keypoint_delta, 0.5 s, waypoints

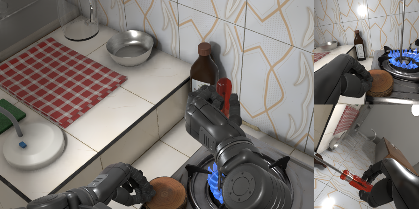R 77 538 598, 39 3 92, -92 -1 39, 17, tips 15 31 124, 24 63 125, 6 63 125, -10 43 56, -22 41 51. L -71 781 584, 63 76 16, -23 38 -90, 0, tips 14 -42 123, 22 -51 126, 4 -50 125, -13 -51 122, -28 -53 109. Base. Camera 812, -4 67 74, 100 6 0

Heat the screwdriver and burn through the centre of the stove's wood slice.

R501501501485499507513500495t502524491i498488496m499488495 L500504499t500498500i500502499
